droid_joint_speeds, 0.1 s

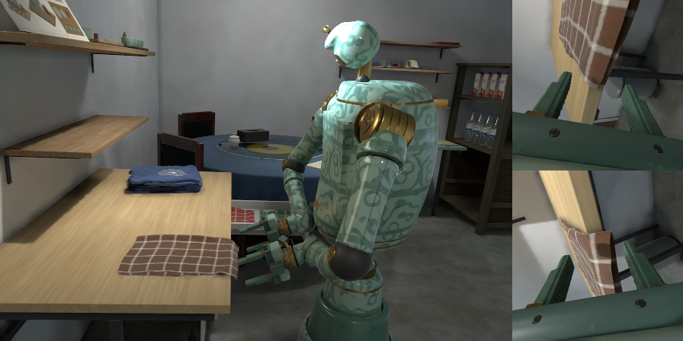R joints 33 30 -105 103 -13 -105 55, 359 -111 808, 93 1 -38, -38 1 -93, 63. L joints 23 30 -92 102 -23 -96 45, 362 107 807, 93 1 -37, -37 -1 -93, 63. Torso joints 388. Base. Camera 383 1140 1397, -3 -97 -26, -100 2 5

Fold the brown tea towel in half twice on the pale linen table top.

[0.06, -0.03, 0.00, -0.09, 0.02, 0.09, 0.00, 0.43, 0.11, -0.01, -0.07, -0.06, 0.08, 0.01, 0.05, 0.43, 0.003, 0.000, 0.000, 0.00]
